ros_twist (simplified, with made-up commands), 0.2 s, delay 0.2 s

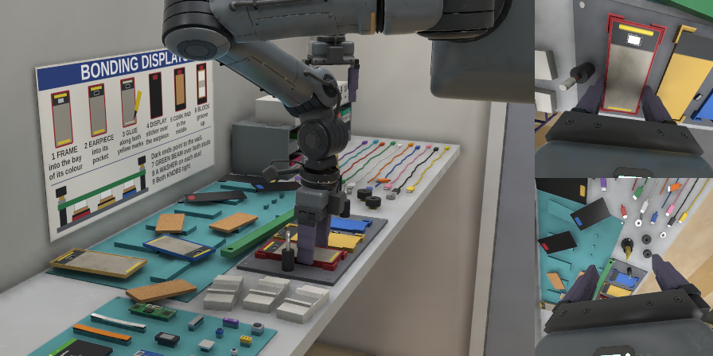R 391 -279 235, 0 0 -100, -81 -58 0, 94. L 282 94 19, 7 -1 -100, 1 -100 1, 65. Base. Camera -133 1186 476, 40 -87 -27, -91 -42 0

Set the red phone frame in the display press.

right_twist: {linear: {x: 0.000, y: 0.000, z: 0.000}, angular: {x: 0.00, y: 0.00, z: 0.00}}
right_gripper: {position: 0.094}
left_twist: {linear: {x: 0.000, y: 0.000, z: 0.000}, angular: {x: 0.00, y: 0.00, z: 0.00}}
left_gripper: {position: 0.080}
cmd_vel: {linear: {x: 0.000, y: 0.000}, angular: {z: 0.00}}
